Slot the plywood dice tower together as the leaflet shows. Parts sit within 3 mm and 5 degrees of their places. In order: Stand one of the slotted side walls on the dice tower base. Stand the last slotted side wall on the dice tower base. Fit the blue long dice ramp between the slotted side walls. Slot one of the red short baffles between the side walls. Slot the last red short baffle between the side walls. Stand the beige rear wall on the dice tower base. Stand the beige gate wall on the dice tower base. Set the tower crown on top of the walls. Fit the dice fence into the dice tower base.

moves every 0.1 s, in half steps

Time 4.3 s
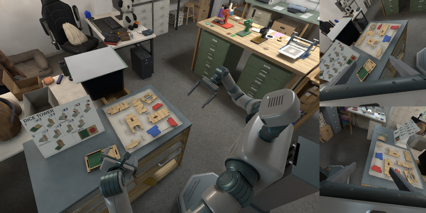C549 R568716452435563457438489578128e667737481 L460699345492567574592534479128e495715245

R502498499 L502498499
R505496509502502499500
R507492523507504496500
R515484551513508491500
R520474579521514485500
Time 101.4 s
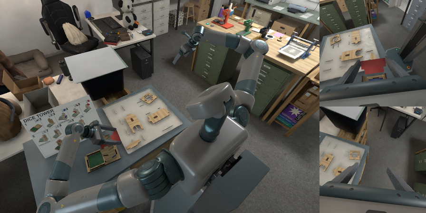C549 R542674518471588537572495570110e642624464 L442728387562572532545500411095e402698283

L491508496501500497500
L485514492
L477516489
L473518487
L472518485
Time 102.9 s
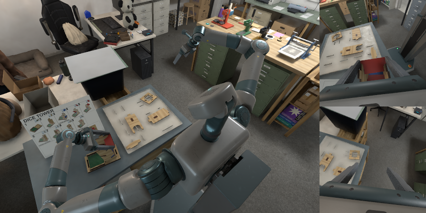C549 R543674518471588537572495570110e641624464 L432734383564569534546501411095e404699277

hold
L490518489
hold
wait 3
L495518489
L496516493
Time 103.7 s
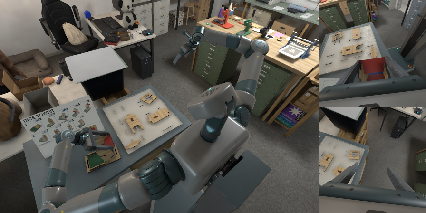C549 R543674518471588537572495570110e641624464 L431735383564569534546502411095e404699277

L502512495
L505510497
L505508497
L505506497
L504504496
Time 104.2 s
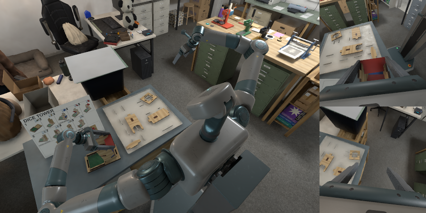C549 R542674518471588537572495570110e641624464 L432735383563570533546501411095e404699277

hold
hold
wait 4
L499504494
L496506493
L492508488496504502500
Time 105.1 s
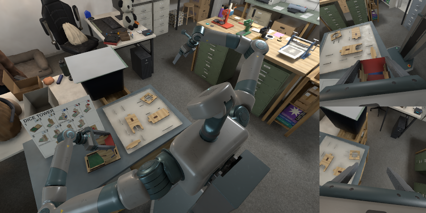C549 R543674518471588537572495570110e642624464 L432735383563570533546500411095e404699277

L488512486496504500500
L486514485
L486516485
L486518485
L487520487
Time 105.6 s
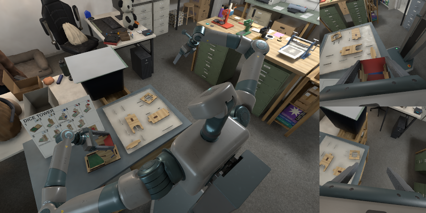C549 R543674518471588537572495570110e642624464 L431734382564569533545501411095e404698277

hold
hold
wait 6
L493518490
L495516491
L501512493
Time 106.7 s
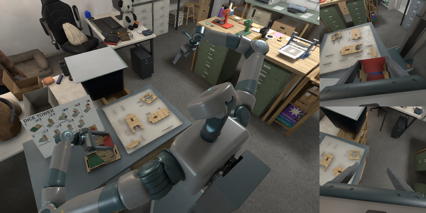C549 R543674518471588537572495570110e641624464 L431735382565569533545501411095e404699277

L504510496
L507508496
L508506498
hold
hold
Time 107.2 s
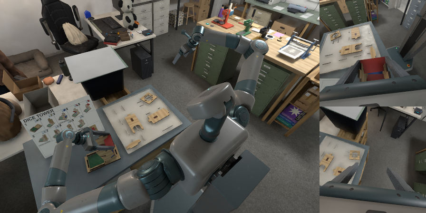C549 R542674518471588537572495570110e641624464 L431735382564570532545500411095e404699277

hold
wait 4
L499506494
L497506490496504502500
L494510488
L490512485
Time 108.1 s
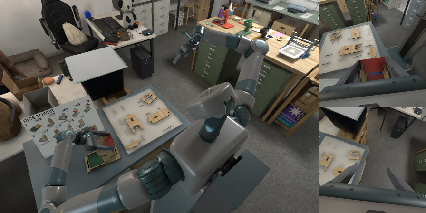C549 R543674518471588537572495570110e642624464 L432735382564570532545500411095e404699277

L487516484
L486518482
L487520484
hold
L489522488
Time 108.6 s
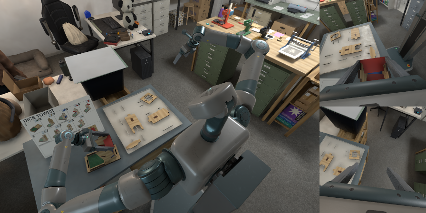C549 R543674518471588537572495570110e642624464 L431735381565569533545500411095e404698276

hold
L490520489494504505500
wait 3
L495518489
L497516490
L501514493
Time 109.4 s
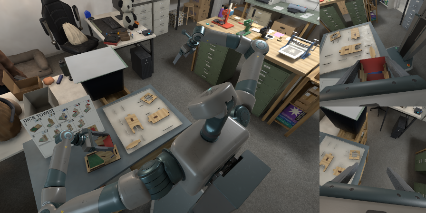C549 R543674518471588537572495570110e641624464 L431735381564569532544501410095e404698276

L506510495
L507508496
L507506496
hold
hold
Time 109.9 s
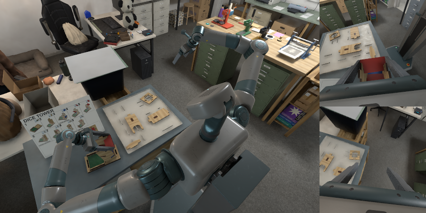C549 R542674518471588537572495570110e641624464 L431735382564570532544500410095e404698277

hold
hold
L502504495
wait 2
L499506494
L496508493
L493512490496502500500
L489516488
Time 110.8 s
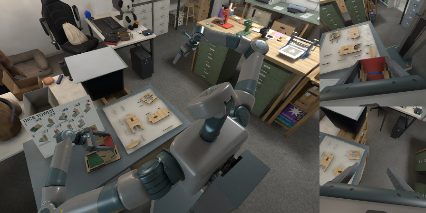C549 R543674518471588537572495570110e642624464 L432735382564570531544500410095e404698277

L487518487496502500500
L486520485
L487522487
L487522487
hold
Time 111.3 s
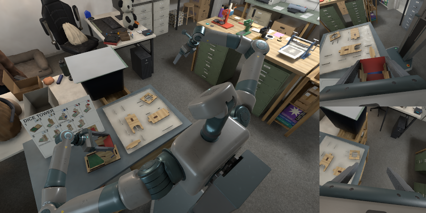C549 R543674518471588537572495570110e641624464 L431735381565569532544500410095e404699276

hold
L490522489
hold
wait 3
L495520489
L497518490
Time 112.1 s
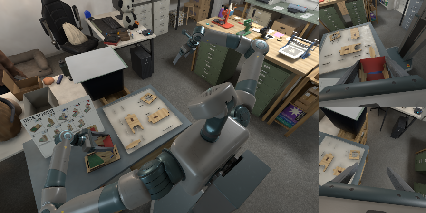C549 R543674518471588537572495570110e641624464 L430735381565569532544500410095e404699276

L501514493
L504512496
L507510496
L507508496
hold
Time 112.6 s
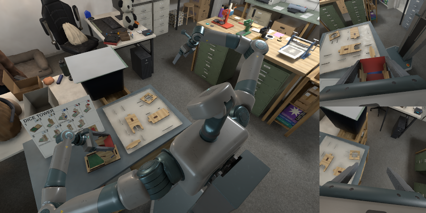C549 R542674518471588537572495570110e641624464 L431736381564570532544500410095e404699277

hold
L502506495
hold
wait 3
L502504495497502499500
L503504496496502497500
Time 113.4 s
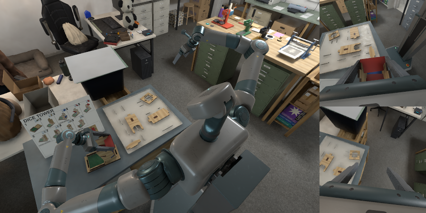C549 R542674518471588537572495570110e642624464 L432736381564570531544499410095e404699277

L504504498498502492500
L507502501498502487500
L510502502499502485500
L510500502499502485500
L510500502500502487500
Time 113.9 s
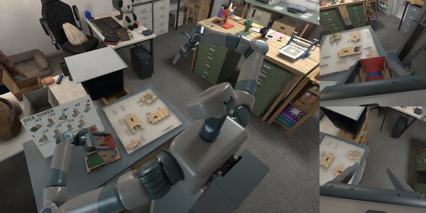C549 R542674518471588537572495570110e642624464 L433736382570564532544496410095e404701278

L511498504501502488500
L513496503504502489500
L513496504504502491500
L512494505503502492500
L512492505
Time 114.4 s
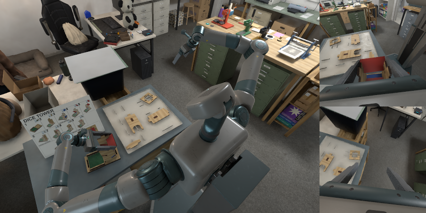C549 R542674518471588537572495570110e642624464 L434735383574558533543495410095e405703279

L512492505502502495500
L512492505
L511492504
L511492504
L510494502
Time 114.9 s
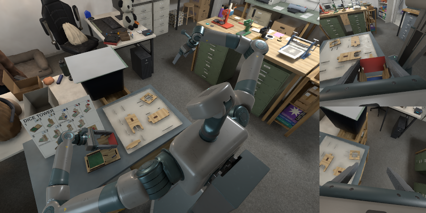C549 R542674518471588537572495570110e642624464 L437734385576557532542495410095e405704280

L507496501
hold
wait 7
L499498498
L496498497
L494498496499500498500
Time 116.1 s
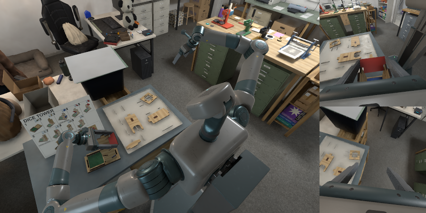C549 R542674518471588537572495570110e642624464 L437734385576557532543495410095e405704280

L493500495
L492504493
L489506492
L486508489
L483510488
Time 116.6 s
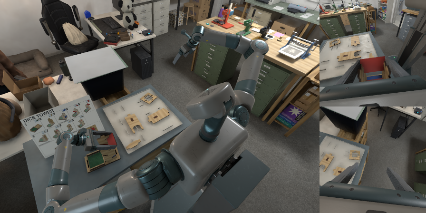C549 R542674518471588537572495570110e642624464 L435735384576556532542494410095e405704280

L480512488
L478516487
L478516487
L481514489
L484512490
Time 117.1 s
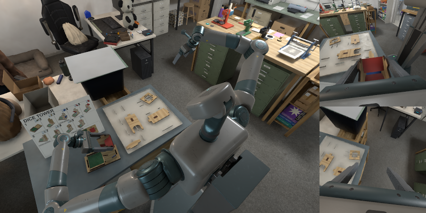C549 R542674518471588537572495570110e642624464 L430737382577556532542493410095e405704279

L489508492
L495506494
hold
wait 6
L501498497500500500500
hold
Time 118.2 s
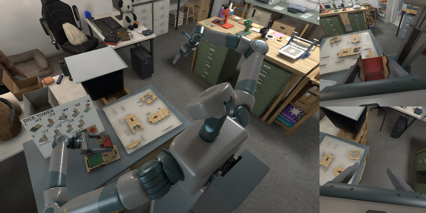C549 R542674518471588537572495570110e642624464 L429738381576556532542493410095e405704279

hold
L502498499
L502498499500500500515
hold
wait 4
R497504490500498496493 L504490500
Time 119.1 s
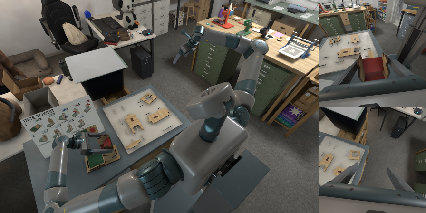C549 R542674518471588537572495570110e642624464 L429738381576556532542493410110e405704279

R490514480500492491500 L508478503501500502500
R479530463498484483500 L513458507
R470544450497476477500 L519440511
R462556439496470471500 L521426514501498502500
R459562433495468469500 L520420512500496504500
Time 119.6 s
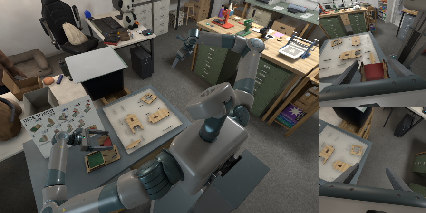C549 R538680511478592533562487577103e635622467 L431730383576557532543494410110e404701280

R458566431494466467500e417480522 L506424512497494513500
R458568431494466467500e410480521 L490430507496490522500
R457572432494464467500e401484521 L465440502494486532500
R455574433494464467500e394488520 L442448496492482538500
R455576433494464467500 L419456490491480540500
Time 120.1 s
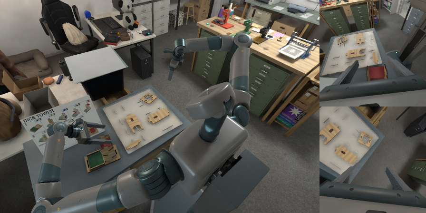C549 R529695498493596526538478590103e618619471 L428717384563569535550498413110e401692280

R454576436494464467500 L398462485492480542500
R455578438494466467500 L382468479493480544500
R457582437494466467500 L371470476491478545500
R458584439494466467500 L365474472491478545500
R461586441496464466500 L359478470491478545500
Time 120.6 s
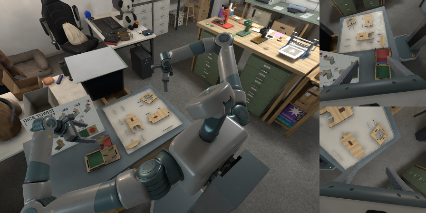C549 R519711486510597523509476597103e594620474 L404711381535586538561510421110e399682277

R465588444496464466500e369532499 L358482467491480545500
R466590446495464469500e371538494 L355484466490480546500
R469592448495464469500 L355484466490478546500
R476594452495466469500 L357484465490478546500
R481596458494466467500 L358486467490478546500
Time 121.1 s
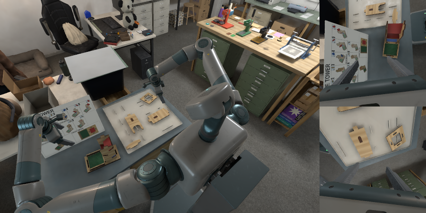C549 R512729475527593525480481596103e569628473 L374708374502594534566525429110e398677276

R485600461494466467500 L360484468490480546500
R490604467494464467500e400592484 L364482470491480545500
R497608472495464469500e414606485 L372480473492480542500
R503610480495466469500e424606483 L396482476493484535500
R510604488496468471500e437602482 L424484483493488526500
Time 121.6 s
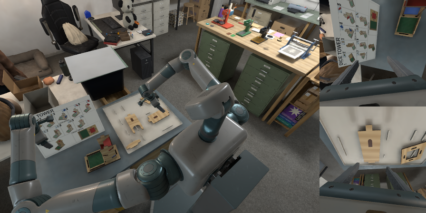C549 R509751469542586529454492588103e549645470 L347705368471592527566540436110e397675277

R512586494497474477500e452592484 L457490490
R513564498498480483500e477584494 L480494497498496510500
R511538499499488489500e493558499
R506518499
R504506500
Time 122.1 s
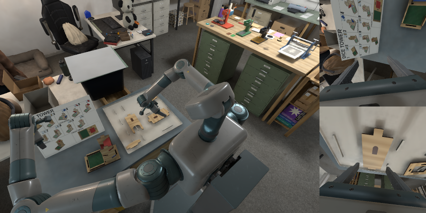C549 R511763468548581534442500582103e544659468 L341704367464590524565543438110e397674278

hold
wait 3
R504498500 L504496500
R506500504 L505496502
R506500504
L505496502
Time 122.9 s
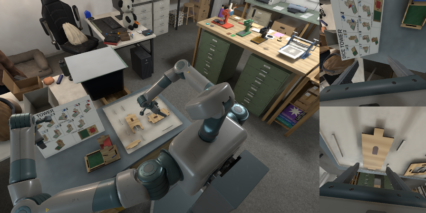C549 R511764469548581534442500581103e545660468 L341704367463590524565543438110e397674278

hold
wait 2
R504500500
R504504500
R507508501501500502500
R507510501
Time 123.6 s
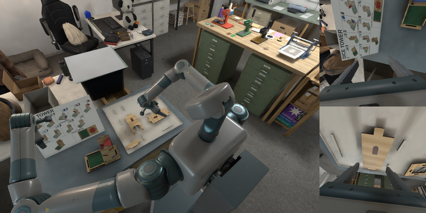C549 R512765469548581534442500581103e545660468 L341704368463590524565543438110e397674278

R507512501
R507512501
R507512501
R507512501
R505514502
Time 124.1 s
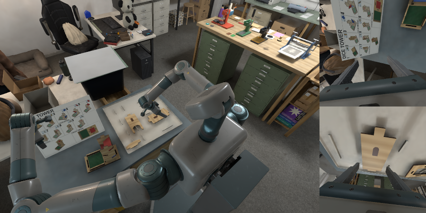C549 R513767469548581535442500581103e545662469 L341704368463590524565543438110e397674278

R504514500
R504512500
R504512500499498503500
hold
R504506500
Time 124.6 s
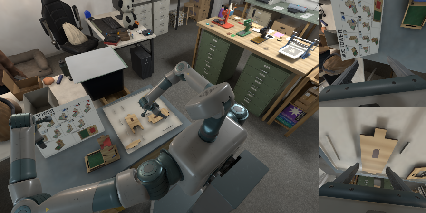C549 R513770469547581535441500581103e546664469 L341704368463590524565543438110e397674278

R503502501500500500500
hold
hold
hold
R504498498500500500460
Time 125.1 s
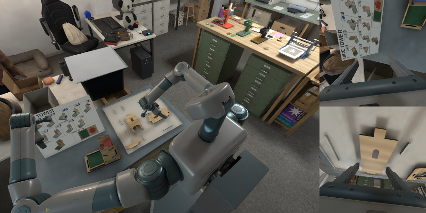C549 R513771470547581534441500581103e546664469 L341704368463590524565543438110e397674278

R504498498500500500460
R504498498500500500460
R502498499500500500490
R502498499500500500490
R503498501500500500490
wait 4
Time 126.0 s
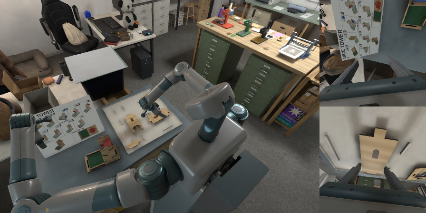C549 R513770470547581534441500581087e546664469 L341704368463590524565543438110e397674278

R502488499
R502476499501500502500
R500454496498500505500
R494434492496500509500
R484418481488502517500
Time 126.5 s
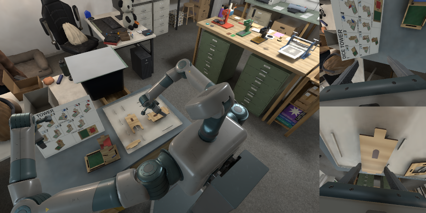C549 R512763469545583534441499581087e548660470 L341704368463590524565543438110e397674278

R471414470484502526500
R458418456477502534500
R447426448475502540500
R441436440473504543500e554466518
R435446434473504545500
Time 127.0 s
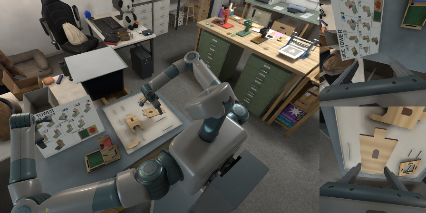C549 R502748459523595519443497582087e559649474 L341704368463590524565543438110e397674278

R432456429473504545500
R428464424472502546500
R426470421472502546500
R424476417472502546500
R425482415472502546500e522534509
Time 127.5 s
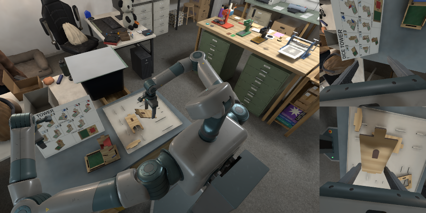C549 R487742444492600501446495584087e567650477 L341704368463590524565543438110e397674278

R426486412472502546500
R426490412472502546500
R428492411472502546500
R431494412472502546500
R432496411472502546500
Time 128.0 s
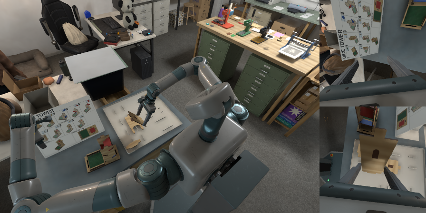C549 R472740427463591483449495586087e570660478 L341704368463590524565543438110e397674278

R435496412472502546500e511580499
R438498413472502546500
R441500415472504546500
R444502416472504546500
R447506417472502546500
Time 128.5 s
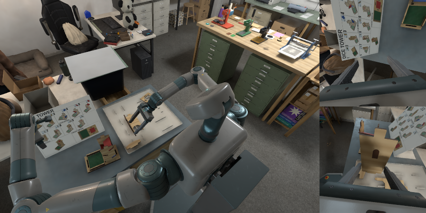C549 R459740410437571468452496587087e572678477 L341704368463590524565543438110e397674278

R448508419473502548500
R449516421473502548500e518658451
R448524423472504546500e518664437
R448534428472504546500
R449542434472504546500
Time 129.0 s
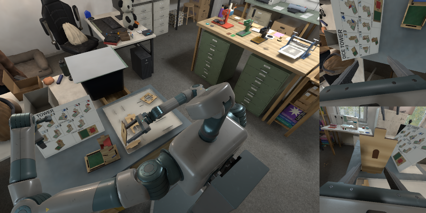C549 R448744395419541458454499589087e575708468 L341704368463590524565543438110e397674278

R452552441476504541500e515660398
R458558452480504535500e508636402
R466558464486502525500e498598420
R472552476492502515500
R482540487
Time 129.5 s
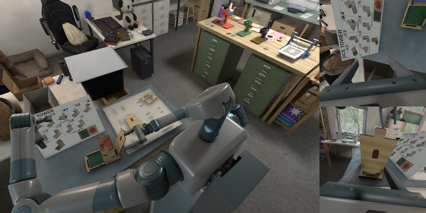C549 R440755387413520456455500589087e577732451 L341704367463590524565543438110e397674278

R489528492
hold
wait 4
R504498498
hold
hold
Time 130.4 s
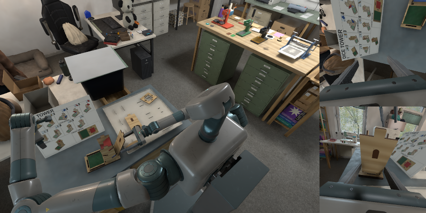C549 R438758386412519456455500589087e575735449 L341704368463590524565543438110e397674278

R501502497499500503500
R498506496
R498508496
R498508496
R499506498
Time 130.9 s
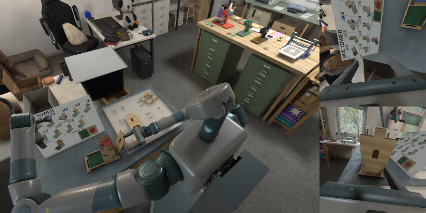C549 R438759386412518456455500589087e575735448 L341704368463590524565543438110e397674278

R502504499
R504502500
hold
R505498502501500497500
R504498500503498492500
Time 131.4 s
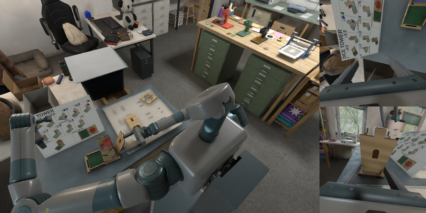C549 R438760386412518456455500589087e575735448 L341704368463590524565543438110e397674278

R498496496509500482500
R492494493513502473500e475496495
R488494490519502466500
R486494489519498463500
R484496490519500461500
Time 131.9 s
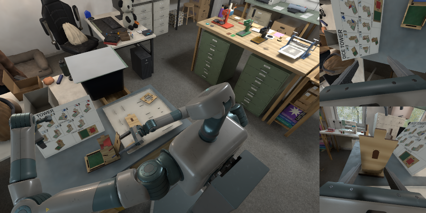C549 R436760385417539459455500589087e569733448 L341704368463590524565543438110e397674278

R484500490518500464500
R487502491514502470500
R492502493511500478500
R496502496
hold
